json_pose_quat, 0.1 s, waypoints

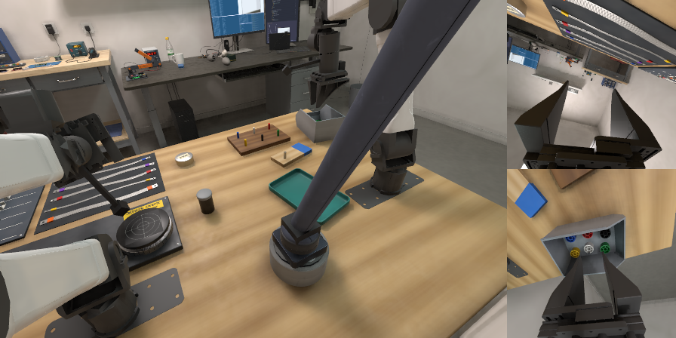R 390 -341 101, -9 -4 -100, 98 -21 -8, 35. L 354 296 108, 93 -1 -37, -5 99 -15, 75. Camera -192 159 385, 74 -33 -59, -45 -89 -6
{"right": {"position": [0.390, -0.341, 0.101], "rotation": [0.012, -0.775, -0.630, 0.045], "gripper": 0.035}, "left": {"position": [0.354, 0.296, 0.108], "rotation": [0.558, -0.066, 0.826, -0.048], "gripper": 0.075}}

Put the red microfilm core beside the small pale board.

{"right": {"position": [0.392, -0.338, 0.077]}}
